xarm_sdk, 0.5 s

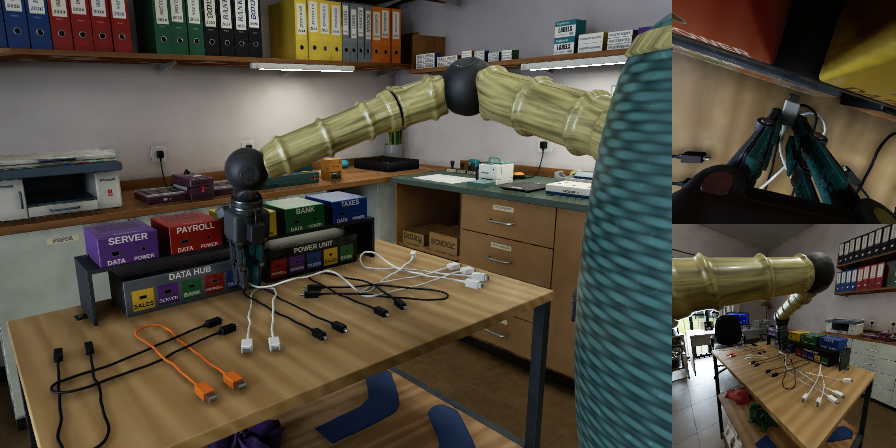R 862 -190 51, 13 -5 -99, -34 -94 0, 17. Base. Camera 132 565 398, 54 -81 -23, -84 -55 -2
arm.set_servo_cartesian([862.3, -189.7, 51.0, 179.8, -7.9, -19.9])
arm.set_gripper_position(127)
base.move(0.0, 0.0, 0.0)

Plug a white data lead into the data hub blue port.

arm.set_servo_cartesian([875.6, -193.3, 51.0, 180.3, -7.7, -20.0])
arm.set_gripper_position(0)
